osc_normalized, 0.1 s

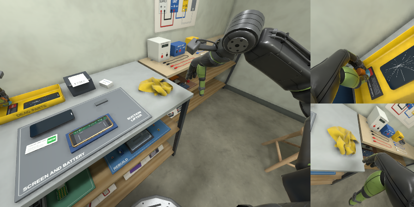R 457 -242 945, 0 0 -100, 100 0 0, 96, tips 15 -12 123, 21 106 124, 4 106 125, -13 107 122, -28 104 102. L 616 581 851, 12 8 -99, -87 -47 -14, 9, tips 16 -36 124, 21 -60 124, 4 -61 124, -10 -41 61, -21 -40 56. Base. Camera 104 -15 1198, 72 -14 -68, -19 -98 0

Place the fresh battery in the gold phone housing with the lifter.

[0.000, 0.000, 0.000, 0.000, 0.000, 0.000, -1.00, 0.000, 0.000, 0.000, 0.000, 0.000, 0.000, 0.000, 0.000, 0.000, 0.000, 0.000, 0.000, 0.000, 0.000, 0.000, 0.000, 0.000, 0.000, 0.000, 0.000, 0.000, 1.00, 0.000, 0.000, 0.000, 0.000, 0.000, 0.000, 0.000, 0.000, 0.000, 0.000, 0.000, 0.000, 0.000, 0.000, 0.000, 0.000, 0.000, 0.000]
